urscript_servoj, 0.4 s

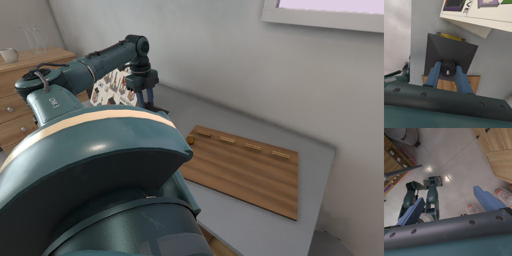R joints 169 83 -131 125 -59 115 -134, 270 -353 1143, 0 0 -100, 0 -100 0, 110. L joints 96 111 -89 75 87 -96 81, 190 715 973, 0 -1 -100, 89 45 0, 32. Torso joints 388. Base. Head 64 37. Camera 68 78 1330, 35 72 -60, 90 -44 0
servoj([2.9564, 1.4428, -2.2903, 2.1876, -1.0374, 2.0094, -2.3351]) # right
rq_move(0) # right
servoj([1.6789, 1.9311, -1.5597, 1.3103, 1.5117, -1.6751, 1.4108]) # left
rq_move(180) # left
set_torso([0.388])
set_base([0.000, 0.000, 0.0000])
set_head([1.1114, 0.6439])

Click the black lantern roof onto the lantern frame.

servoj([2.9525, 1.4261, -2.2908, 2.1865, -1.0303, 1.9983, -2.3300]) # right
servoj([1.6727, 1.9299, -1.6283, 1.2977, 1.5354, -1.6061, 1.4032]) # left
rq_move(255) # left
set_base([0.000, 0.000, 0.0001])
set_head([1.1096, 0.6443])
